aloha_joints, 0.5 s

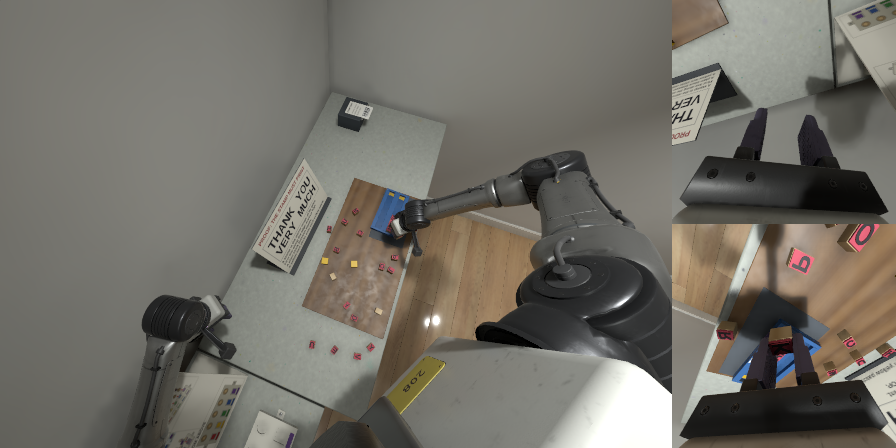R joints 22 63 -81 93 44 -37 65, 293 -411 95, 9 5 -99, 27 96 7, 23. L joints 22 34 -43 115 41 -105 51, 399 190 298, 0 0 -100, 0 100 0, 40. Torso joints 722. Base. Head -40 69. Camera 203 -36 965, 28 -23 -93, -64 -77 0
[0.386, 0.595, -0.755, 2.015, 0.717, -1.830, 0.894, 0.43, 0.384, 1.101, -1.408, 1.626, 0.775, -0.652, 1.135, 0.24, 0.722, 0.000, 0.000, 0.000, -0.694, 1.199]

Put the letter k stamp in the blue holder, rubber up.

[0.386, 0.595, -0.755, 2.015, 0.717, -1.830, 0.894, 0.43, 0.414, 1.021, -1.285, 1.232, 1.243, -0.560, 1.360, 0.00, 0.722, 0.000, 0.000, 0.000, -0.694, 1.199]
